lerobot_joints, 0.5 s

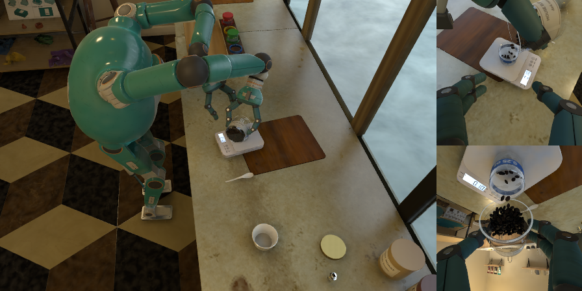R joints 132 56 -124 85 -67 107 -113, 451 -347 127, -35 -57 -74, 87 -50 -3, 62, tips 0 -43 145, 12 37 146, -12 36 146. L joints 115 20 -75 98 -110 64 -32, 410 -236 108, 38 -50 -78, -80 -60 0, 78, tips 0 48 146, 12 -46 147, -12 -47 146. Torso joints 464. Base. Camera 283 -1107 983, 7 62 -78, 99 -10 1
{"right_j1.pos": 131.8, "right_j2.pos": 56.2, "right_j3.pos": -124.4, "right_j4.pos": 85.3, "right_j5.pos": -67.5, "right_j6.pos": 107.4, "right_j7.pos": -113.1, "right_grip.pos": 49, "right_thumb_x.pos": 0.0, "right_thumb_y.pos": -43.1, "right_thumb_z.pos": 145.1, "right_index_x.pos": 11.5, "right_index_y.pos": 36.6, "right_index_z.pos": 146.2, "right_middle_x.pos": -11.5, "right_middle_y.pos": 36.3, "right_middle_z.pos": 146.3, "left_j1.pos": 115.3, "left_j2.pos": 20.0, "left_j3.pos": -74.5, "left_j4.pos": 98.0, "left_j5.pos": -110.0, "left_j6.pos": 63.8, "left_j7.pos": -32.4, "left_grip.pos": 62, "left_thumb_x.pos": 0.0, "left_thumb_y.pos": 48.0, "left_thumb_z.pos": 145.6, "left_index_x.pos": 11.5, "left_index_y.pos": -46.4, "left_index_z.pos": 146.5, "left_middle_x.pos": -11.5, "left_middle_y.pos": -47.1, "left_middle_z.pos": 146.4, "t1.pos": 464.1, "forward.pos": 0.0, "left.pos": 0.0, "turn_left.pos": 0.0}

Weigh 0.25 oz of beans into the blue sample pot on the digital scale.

{"right_j1.pos": 129.9, "right_j2.pos": 47.9, "right_j3.pos": -126.9, "right_j4.pos": 78.9, "right_j5.pos": -67.4, "right_j6.pos": 113.0, "right_j7.pos": -114.6, "right_grip.pos": 38, "right_thumb_x.pos": 0.0, "right_thumb_y.pos": -3.7, "right_thumb_z.pos": 133.3, "right_index_x.pos": 11.5, "right_index_y.pos": 4.4, "right_index_z.pos": 137.3, "right_middle_x.pos": -11.5, "right_middle_y.pos": 4.1, "right_middle_z.pos": 137.3, "left_j1.pos": 115.0, "left_j2.pos": 20.6, "left_j3.pos": -74.5, "left_j4.pos": 98.2, "left_j5.pos": -109.9, "left_j6.pos": 63.5, "left_j7.pos": -32.8, "left_grip.pos": 62, "left_thumb_x.pos": 0.0, "left_thumb_y.pos": 48.7, "left_thumb_z.pos": 145.5, "left_index_x.pos": 11.5, "left_index_y.pos": -46.7, "left_index_z.pos": 146.5, "left_middle_x.pos": -11.5, "left_middle_y.pos": -46.4, "left_middle_z.pos": 146.9, "t1.pos": 463.6, "forward.pos": -0.4, "left.pos": -0.4, "turn_left.pos": 0.0}
